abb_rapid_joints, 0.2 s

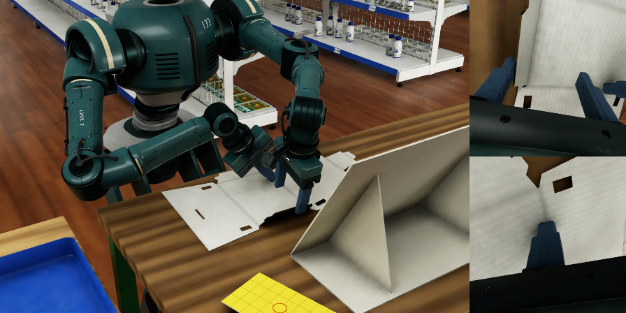R joints 52 29 -65 115 -116 71 -95, 396 31 15, 12 58 -81, 15 79 59, 0. L joints 87 -9 -88 36 -86 101 -55, 526 -31 45, -24 5 -97, -95 19 24, 75. Torso joints 355. Base. Camera 1284 -762 665, -71 55 -45, 62 78 -2
T_ROB_R: MoveAbsJ [52.2,29.1,-64.8,115.0,-116.0,70.6,-94.9], vmax, fine, tool0;
T_ROB_R: g_MoveTo 0.0;
T_ROB_L: MoveAbsJ [86.6,-9.3,-87.7,36.2,-86.3,100.6,-55.2], vmax, fine, tool0;
T_ROB_L: g_MoveTo 74.9;
Set_torso [354.8];
Set_base [0.0,0.0,0.0];

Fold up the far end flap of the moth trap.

T_ROB_R: MoveAbsJ [51.6,28.5,-65.9,113.7,-116.9,70.5,-95.1], vmax, fine, tool0;
T_ROB_L: MoveAbsJ [86.5,-11.2,-87.2,31.8,-84.3,105.1,-57.4], vmax, fine, tool0;
T_ROB_L: g_MoveTo 74.6;
Set_torso [353.9];
Set_base [0.1,-0.2,0.0];
